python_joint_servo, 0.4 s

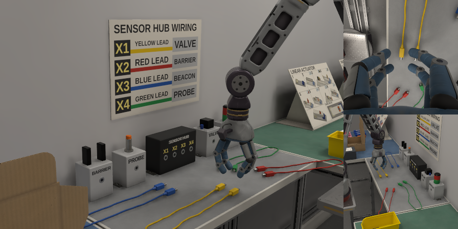R joints -39 21 128 1 31 31, 600 266 83, 0 1 -100, 99 13 0, 34, tips 18 -27 146, 18 24 147, -18 24 147, -18 -24 147. Torso joints 424. Camera -12 1177 513, 67 -70 -24, -72 -69 1
arm.servo_j([-0.681, 0.368, 2.228, 0.014, 0.543, 0.543])
arm.gripper.move(0.034)
arm.move_thumb(0.018, -0.027, 0.146)
arm.move_index(0.018, 0.024, 0.147)
arm.move_middle(-0.018, 0.024, 0.147)
arm.move_ring(-0.018, -0.024, 0.147)
torso.move(0.424)

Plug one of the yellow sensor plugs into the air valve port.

arm.servo_j([-0.698, 0.442, 2.215, 0.031, 0.479, 0.631])
arm.gripper.move(0.035)
arm.move_thumb(0.018, -0.025, 0.146)
arm.move_index(0.018, 0.026, 0.146)
arm.move_middle(-0.018, 0.026, 0.146)
arm.move_ring(-0.018, -0.026, 0.146)
